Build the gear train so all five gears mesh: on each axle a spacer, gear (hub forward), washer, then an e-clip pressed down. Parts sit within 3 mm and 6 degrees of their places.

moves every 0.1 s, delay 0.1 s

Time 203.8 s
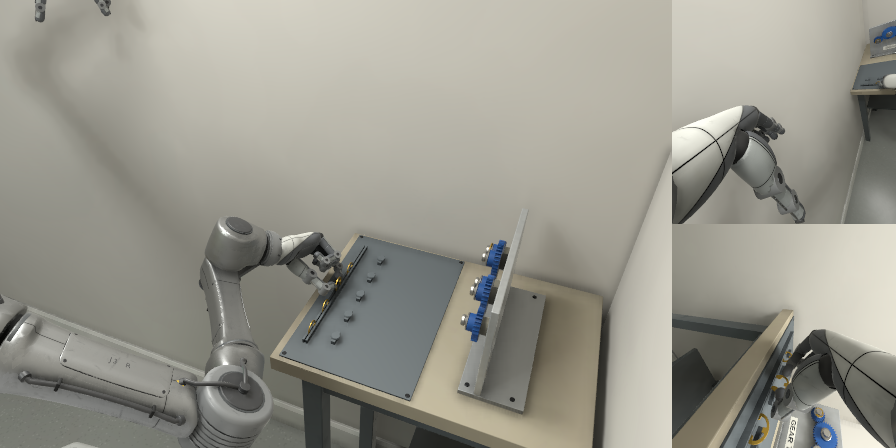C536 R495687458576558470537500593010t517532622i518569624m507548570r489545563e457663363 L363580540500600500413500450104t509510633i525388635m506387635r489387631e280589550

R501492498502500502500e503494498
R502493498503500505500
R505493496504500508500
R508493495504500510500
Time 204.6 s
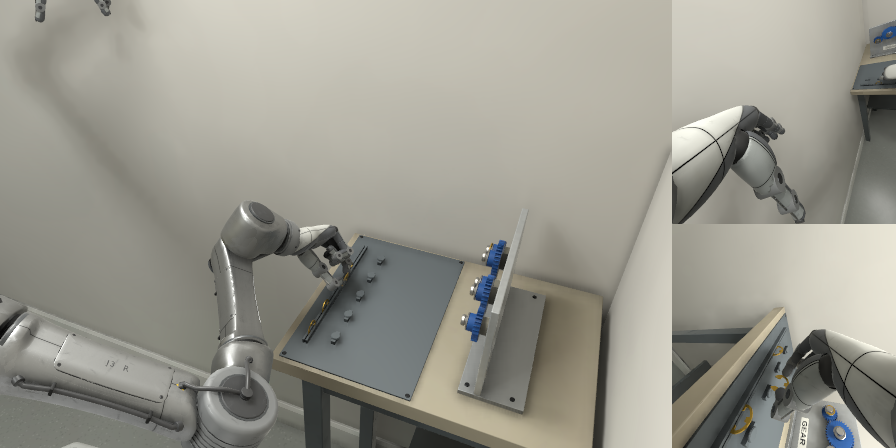C536 R499683456563573475537499593010t517532622i518569624m507548570r489545562e460658359 L363580540500600500413500450104t509510633i525388635m506387635r489387631e280589550

R511498493505500510500
R512498493504500510500
R513498493504501510500t500506498
R513499493504500510500t500506498
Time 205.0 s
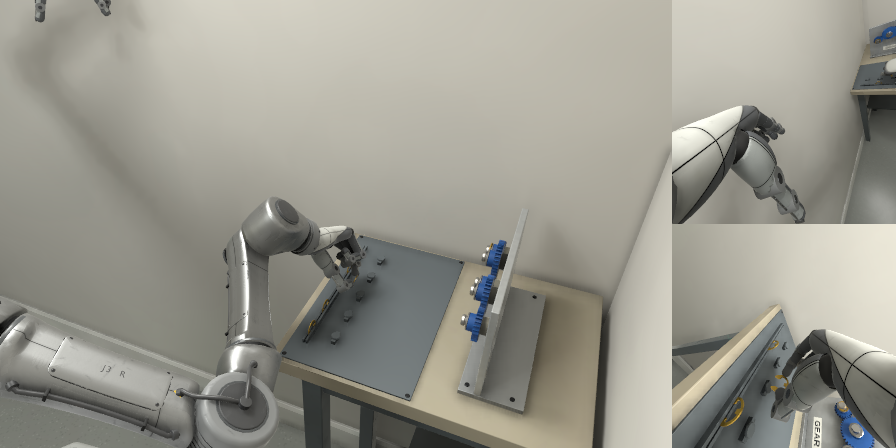C536 R503682454552583480537499593010t517532623i518569624m507548570r489545562e461656355 L363580540500600500413500450104t509510633i525388635m506387635r489387631e280589550

R513499493505500510500t500506498
R513500492505500510500t500506498
R513500493504501510500t500506498
R513501493504500510500t500506498
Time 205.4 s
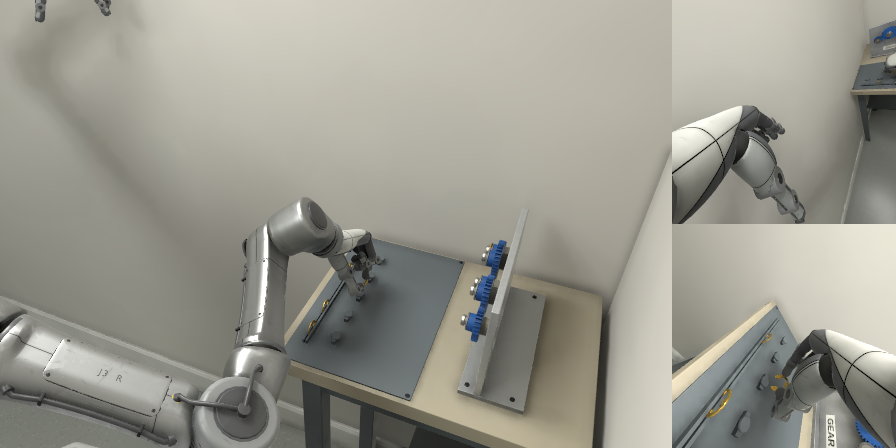C536 R508683452540591485538499593010t517532622i518569624m507548570r489545562e461654352 L363580540500600500413500450104t509510633i525388635m506387635r489387631e280589550

R513501493504500510500t500505498
R513502492505500510500t500505498
R513501493505501510500t500506499
R512502493504501510500t500506499
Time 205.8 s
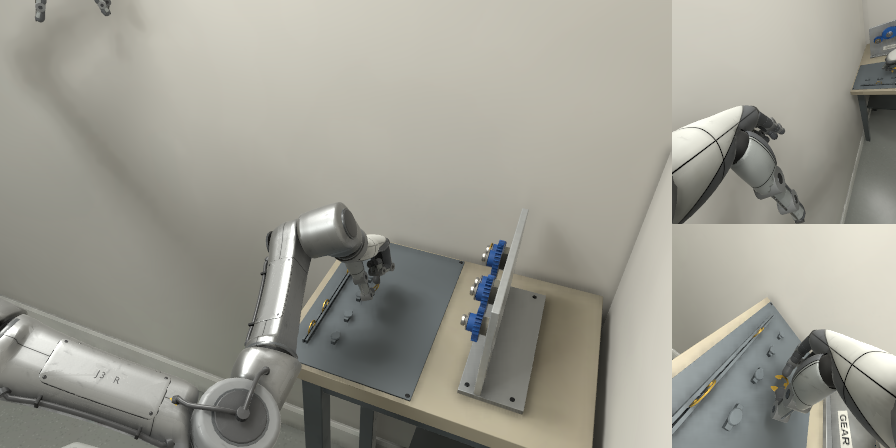C536 R513684450526596490538499592010t517532622i518569624m507548570r489545562e462652350 L363580540500600500413500450104t509510633i525388635m506387635r489387631e280589550

R512502494504500510500t500506499
R511503494504500510500t500506498
R511503494505500510500t500506498
R510503494505500510500t500506498r500501499
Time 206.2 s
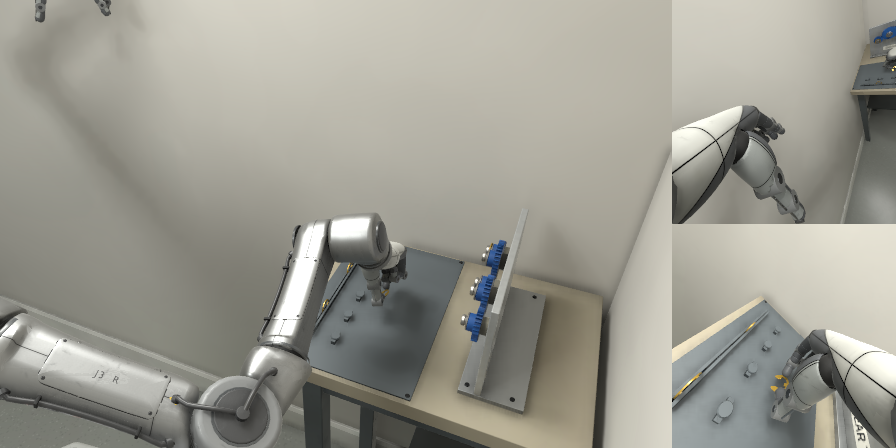C536 R517686448512599496539500592010t517533623i518569624m507548570r489545562e463650349 L363580540500600500413500450104t509510633i525388635m506387635r489387631e280589550

R510504494504501510500t500506498
R510505495504501509500t500506498
R508507495504500508500t500506498
R506507496503500507500t499506498
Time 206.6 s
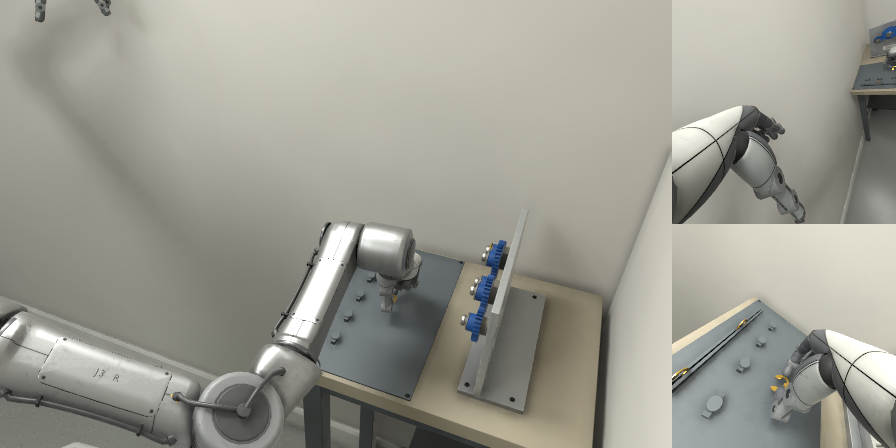C536 R521688446498600502540499592010t517533623i518569624m507548570r489546561e464649350 L363580540500600500413500450104t509510633i525388635m506387635r489387631e280589550

R503505497502500505500t499507497i501493497m500500499
R501502498502500504500t499506498i501494498
R500501499t499506498
Rt499506499
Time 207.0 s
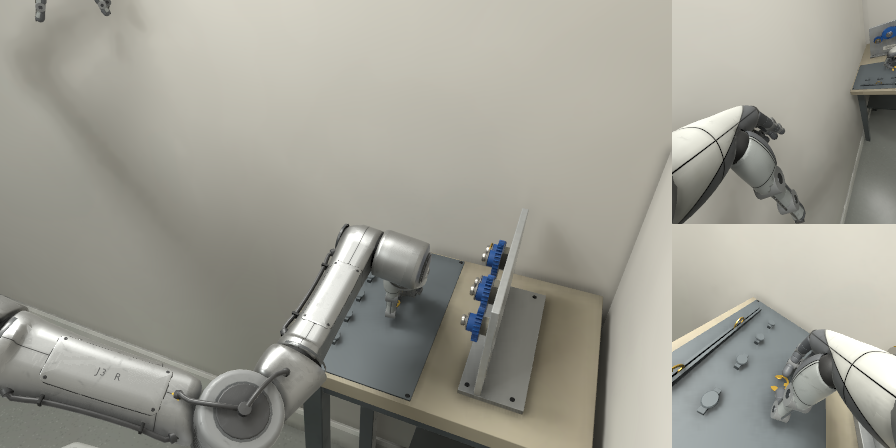C536 R522690446491599505539499592010t517532622i518569624m507548569r489546561e464649352 L363580540500600500413500450104t509510633i525388635m506387635r489387631e280589550

Rt499505499m500500501
Rt499506498
Rt500504498i501496498
Rt500502499i500499499m500500499
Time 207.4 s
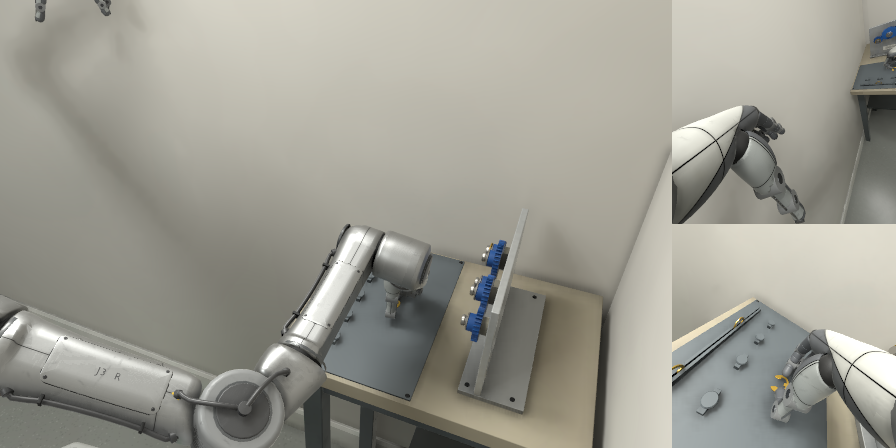C536 R522690446491599505539499592010t517532623i518569624m507548570r489546561e464649352 L363580540500600500413500450104t509510633i525388635m506387635r489387631e280589550

Rt500499500i500501500
R499500499
R499500499500501500500t500498500i500501500
R499499499500505500500t499496500i499504500m500499505r500498504
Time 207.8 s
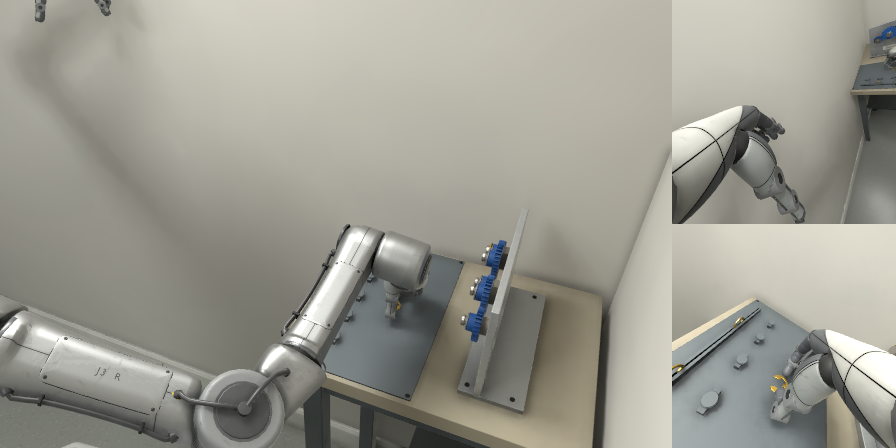C536 R522691446491599505540499592011t517532622i518570624m507548569r489546561e464649352 L363580540500600500413500450104t509510633i525388635m506387635r489387631e280589550

R498499499501511500500t499494500i499507500m500498508r500499506
R497499498502517500500t499495500m500499508r500499506
R497500499502521501500m500500506r500499505
R497500499502519501500r500499504
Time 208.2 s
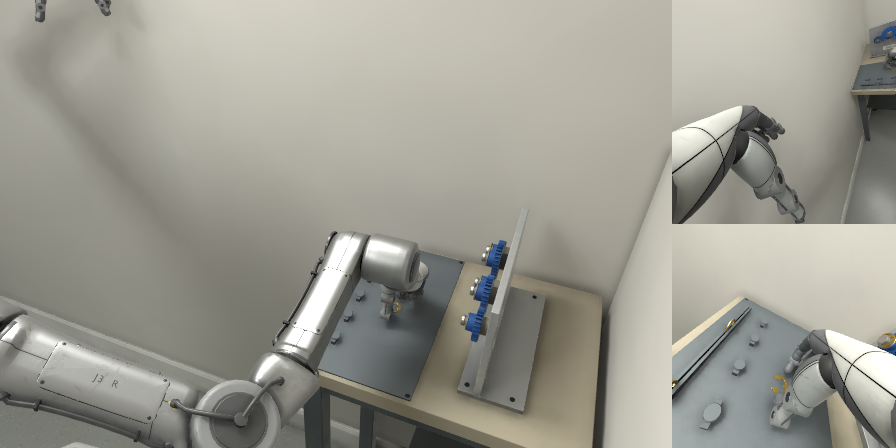C536 R522690446491599508555498583020t516526622i517576624m507547577r489545568e462651350 L363580540500600500413500450104t509510633i525388635m506387635r489387631e280589550

R498501500501515500500e496507499
R498500499501509500500
Rm499500501
R499499499500500500500
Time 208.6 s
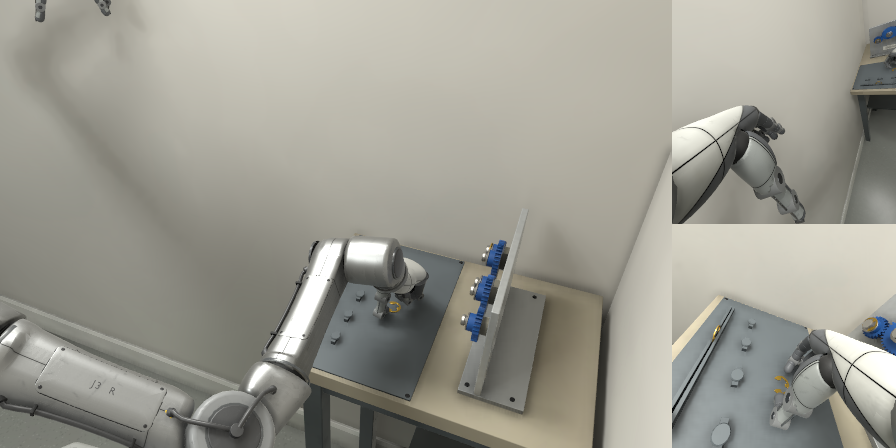C536 R521691446492599511570498572021t516525622i517577624m507547579r489544571e460655348 L363580540500600500413500450104t509510633i525388635m506387635r489387631e280589550

hold
R500500499t500502500i500497500
R500502499t501506500i501494500
R500504499500499499500t501509500i501491500
R500505499t501505500i501494500
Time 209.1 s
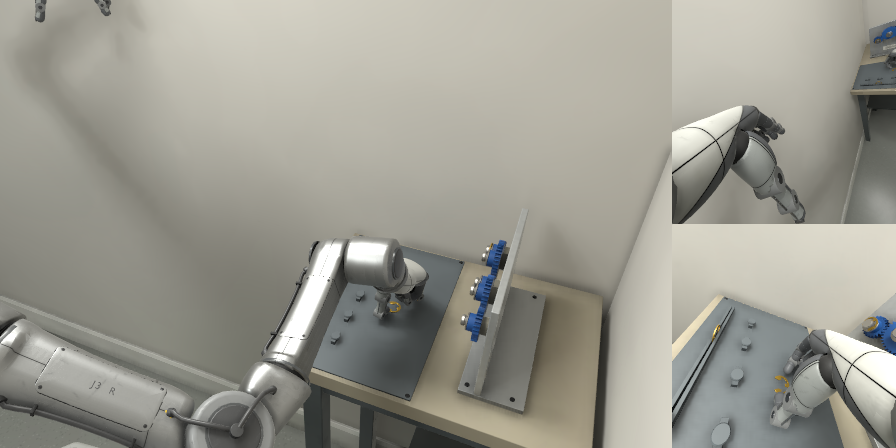C536 R521691446492599511569498572017t516528622i518574624m506547580r489544571e460655348 L363580540500600500413500450104t509510633i525388635m506387635r489387631e280589551

R500503499t501505500i500494500
Rt500503499i500497499
Rt501507498i501493497m500500497r500500498
R500503499t501511496i502489495r500500497
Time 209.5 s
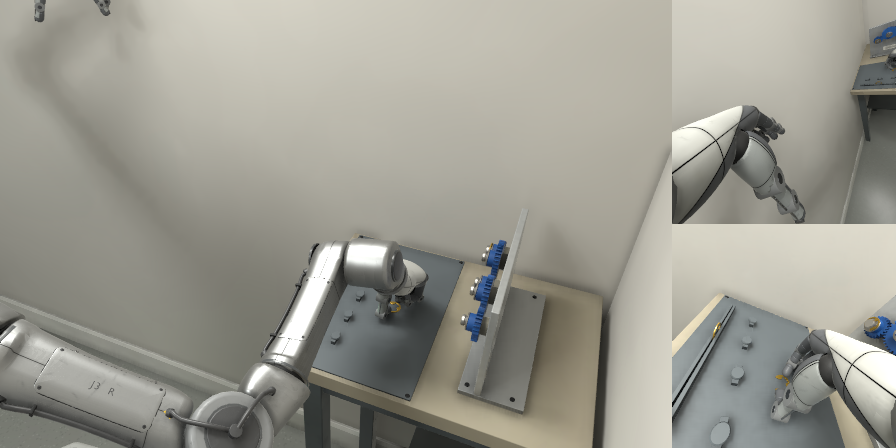C536 R522692446493599511569497573010t517532623i518569624m506547580r489544571e460655348 L363580540500600500413500450104t509510633i525388635m506387635r489387631e280589551

Rt501512496m501500496r500500497
Rt501512497m501500497r500500497
Rt501512497m500500497r500500497
Rt501512497m500500497r500500497
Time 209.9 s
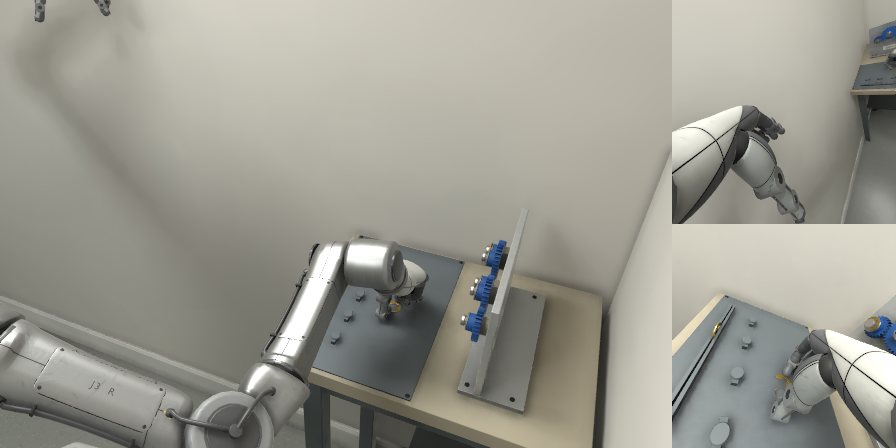C536 R522692446493599511569497573010t517532622i518569624m507547575r489544567e460655349 L363580540500600500413500450104t509510633i525388635m506387635r489387631e280589550

R499500499
R499498499t501512496m500500497r500501497
R499495499
R500491498t501512496m500500497r500501497
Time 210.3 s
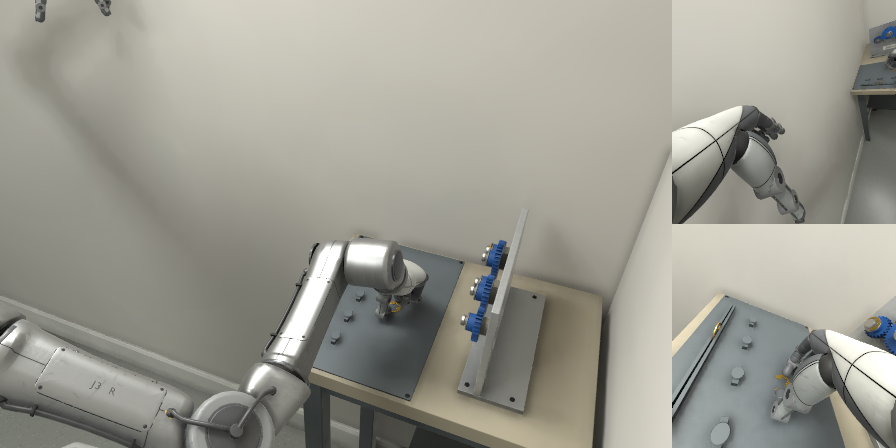C536 R522692446493599511569497573010t517532622i518569624m507547572r489544563e460655349 L363580540500600500413500450104t509510633i525388635m506387635r489387631e280589550

R500489498498500496500
R500489499496500492500t501512497m500501498r500501498
R501489499495500488500t501512497r500502499
R503488498494500486500t501512496m500501499
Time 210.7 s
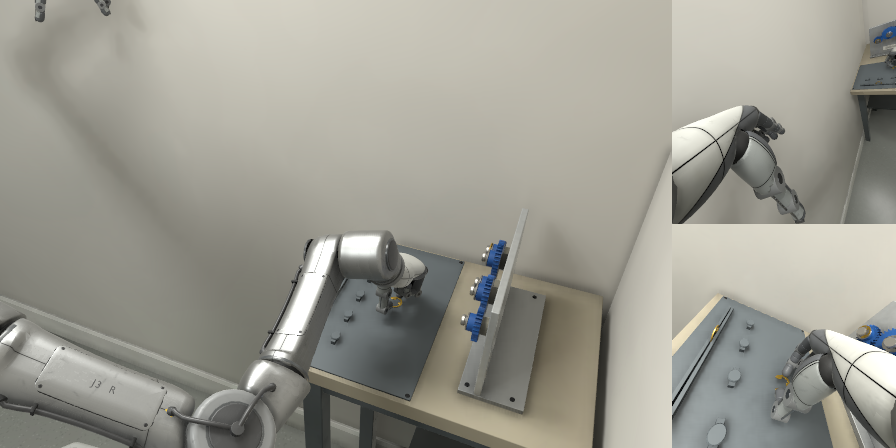C536 R522688446500600507569495573010t517532623i518569624m507548569r489546560e461654348 L363580539500600500413500450104t509510633i525388635m506387635r489387631e280589550

R503488497494500485500
R504488497494500485500
R505488496494500485500
R506488496493500485500
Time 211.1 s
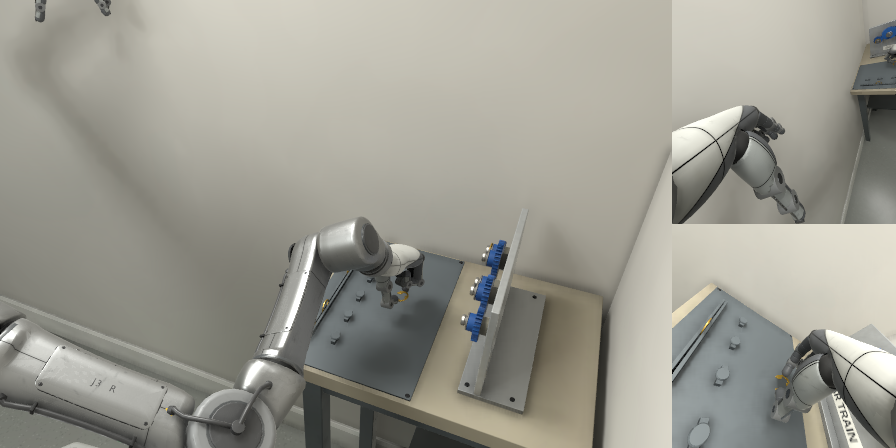C536 R525683445521598499567487573011t517532623i518569624m507548568r489547560e461654348 L363580540500600500413500450104t509510633i525388635m506387635r489387631e280589550

R507488495493500485500
R508488495494500486500
R508487495494500486500
R508487495494500485500
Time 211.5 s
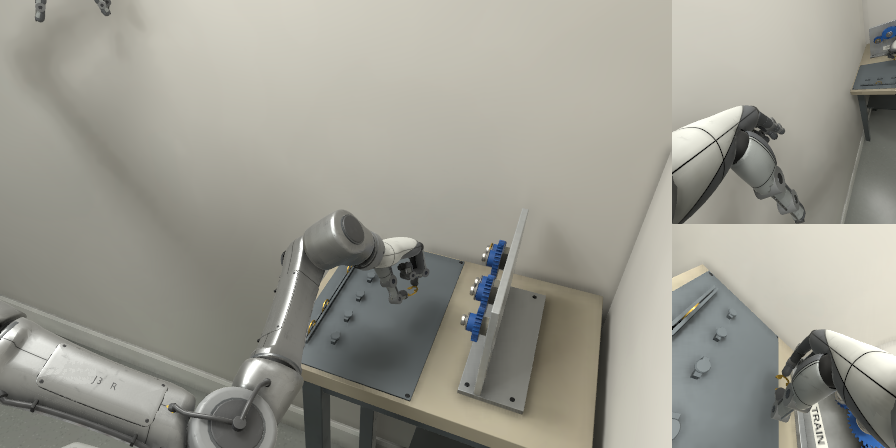C536 R529678443540591490563480575011t517532623i518569624m507548568r489547560e461653348 L363580540500600500413500450104t509510633i525388635m506387635r489387631e280589550

R509487494493500485500
R510488494494500485500
R510488494494500485500
R510488494494500485500
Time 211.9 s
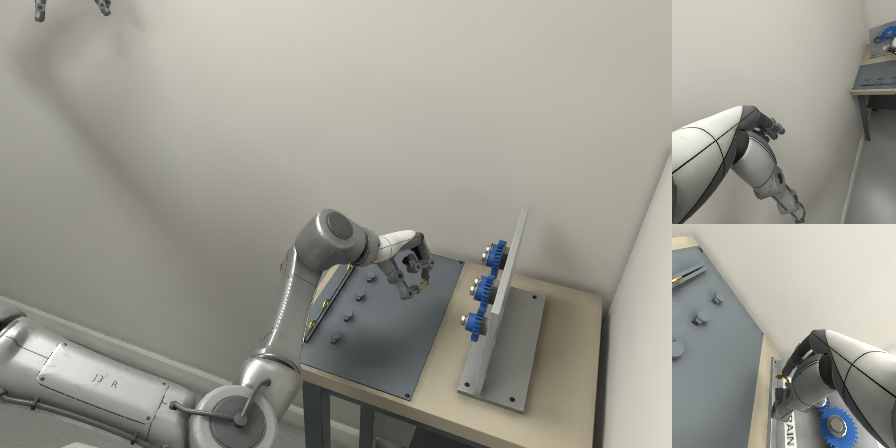C536 R534673441558579482559474577011t517532623i518569624m507548568r489547560e461653348 L363580540500600500413500450104t509510633i525388635m506387635r489387631e280589550

R511488494494500486500
R511489494494500486500e502497500
R511489494493500485500
R511489493493500485500
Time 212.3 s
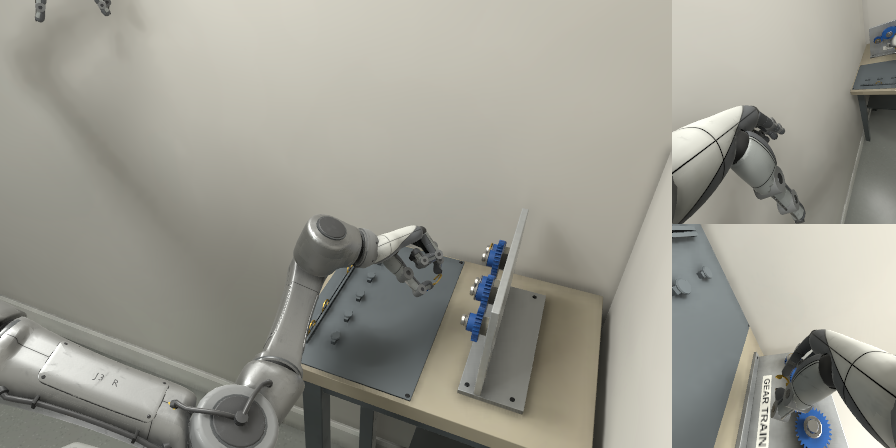C536 R539668438573564475553470579011t517532623i518569624m507548568r489547560e462652347 L363580540500600500413500450104t509510633i525388635m506387635r489387631e280589550

R510491493494500485500
R510492494494500485500
R510493494494500485500
R510493494494500485500
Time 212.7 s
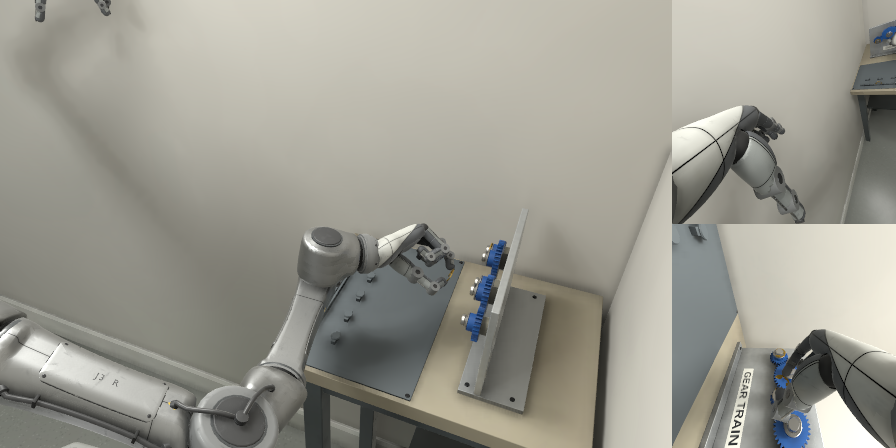C536 R544663436584545470547467582011t517532623i518569624m507548568r489547560e461652347 L363580540500600500413500450104t509510633i525388635m506387635r489387631e280589550

R510494494494500485500
R510495495494500485500
R510496495494500487500
R509497495495500489500
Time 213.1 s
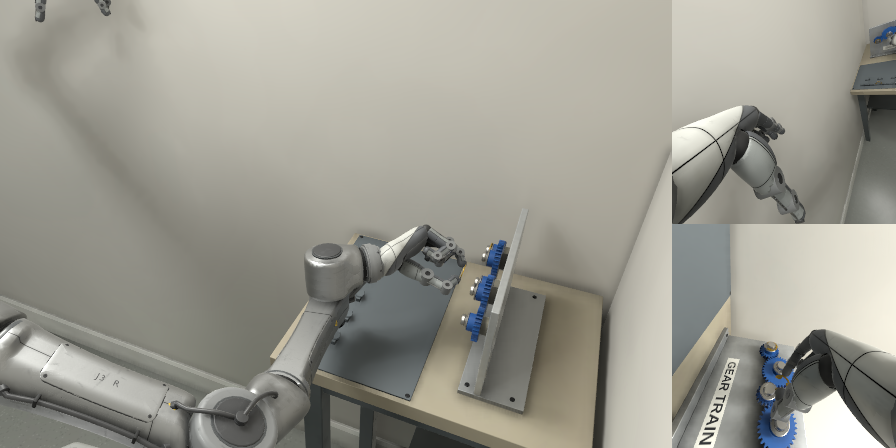C536 R548660434591524467540466585011t517532623i518569624m507548568r489547560e461654347 L363580540500600500413500450104t509510633i525388635m506387635r489387631e280589550

R507497495496500492500
R504499496498499494500
hold
R500499498500500499500
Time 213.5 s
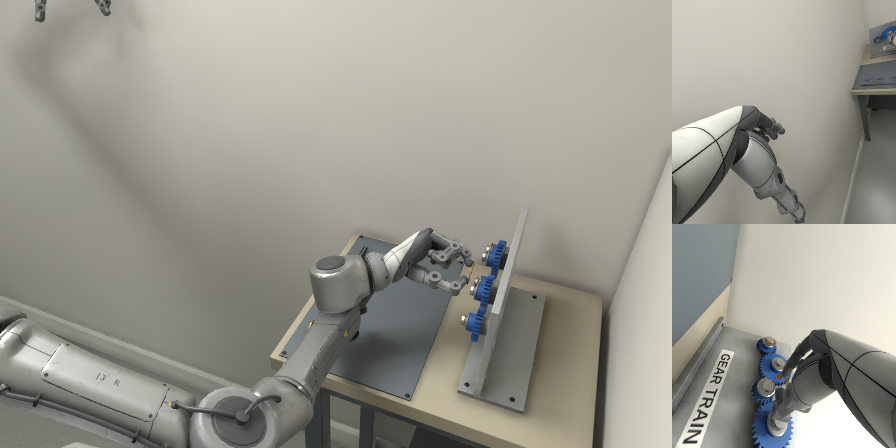C536 R551660433593513467536466587011t517532623i518569624m507548568r489547560e461654347 L363580540500600500413500450104t509510633i525388635m506387635r489387631e280589550

hold
hold
R504499497
R508499495500499499500e502495500
R508499495
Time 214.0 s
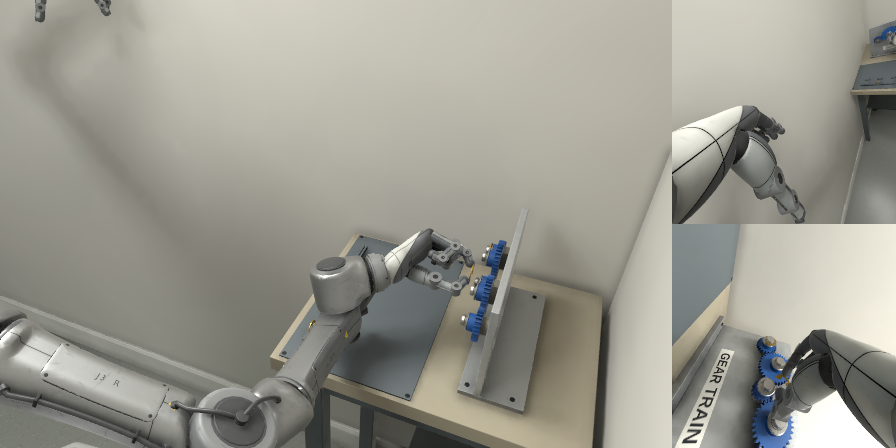C536 R552659432593512466536466587011t517532623i518569624m507548568r489547560e461654347 L363580540500600500413500450104t509510633i525388635m506387635r489387631e280589550

R506500496
R503501498
R501501498
R500504499
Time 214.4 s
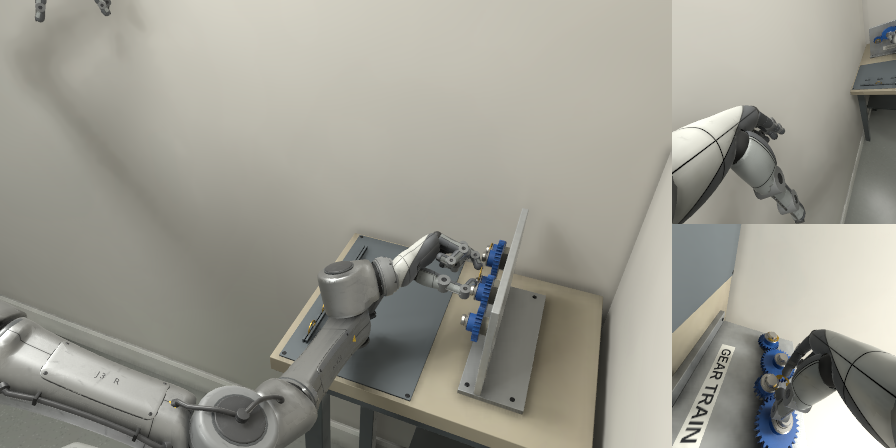C536 R555660431594511467535465587011t517532623i518569624m507548568r489547560e461652347 L363580539500600500413500450104t509510633i525388635m506387635r489387631e280589550

R500506499
R499507499
R499506499
R500504499
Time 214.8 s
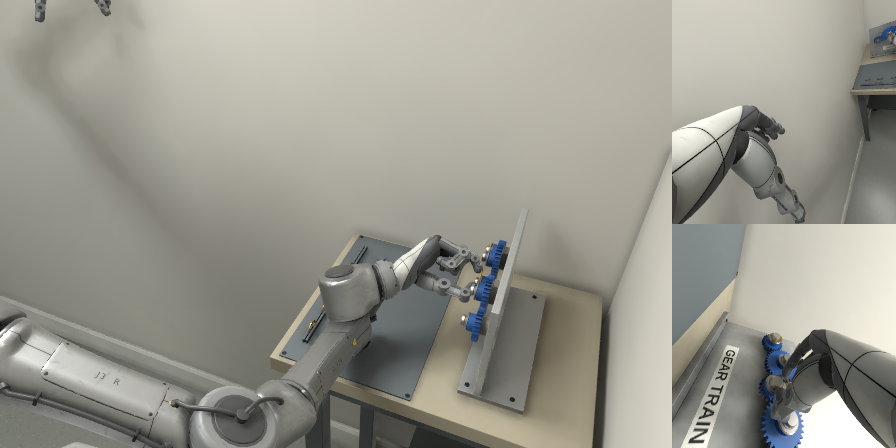C536 R555662431594511467535466587011t517532623i518569624m507548568r489547560e461654347 L363580540500600500413500450104t509510633i525388635m506387635r489387631e280589550

R500502499
hold
hold
hold
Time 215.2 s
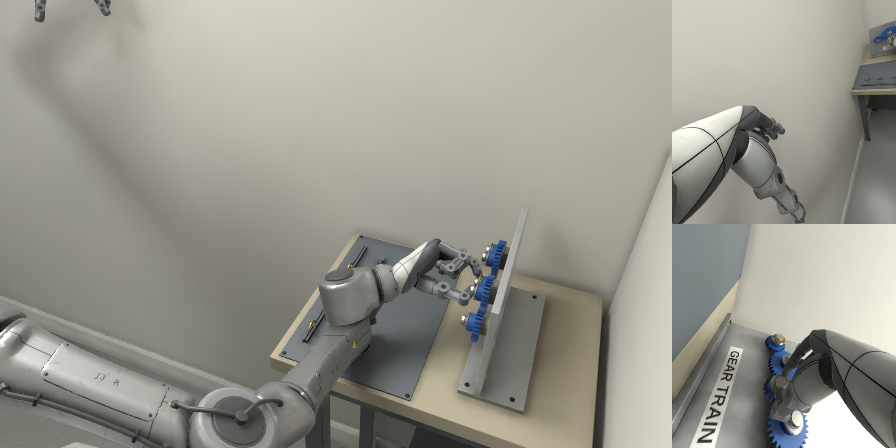C536 R555663431594512467535466587011t517532623i518569624m507548568r489547560e461654348 L363580539500600500413500450104t509510633i525388635m506387635r489387631e280589550

R499500499t501506498i501494497
Rt500499500i500499500
Ri500501500
Rt500499500
Rt500499500i500502500m500500501
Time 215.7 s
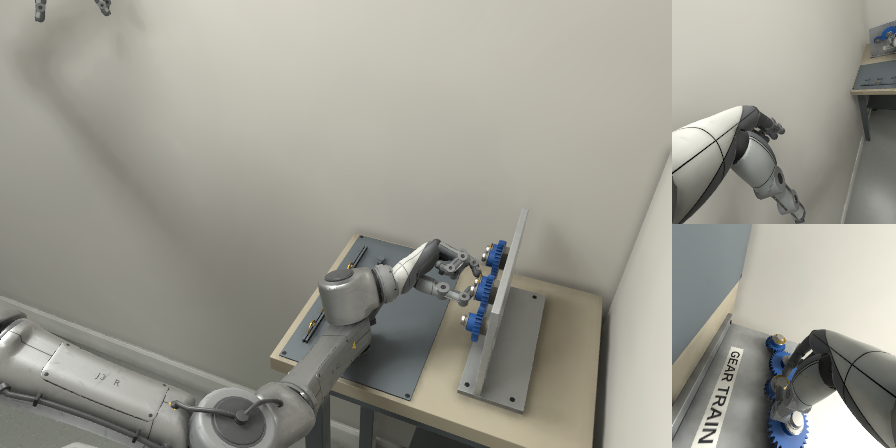C536 R555664431594511467535466587012t516531623i518570624m507548568r489547560e461654348 L363580540500600500413500450104t509510633i525388635m506387635r489387631e280589550

R498499499t499496500i499504500m500499506r500498505
R494499501t499494500i499506500m500498508
R490500503i499505499m500499508r500499506
R485501507499500503500m500500505r500499506
R481501510498499505500m500501503
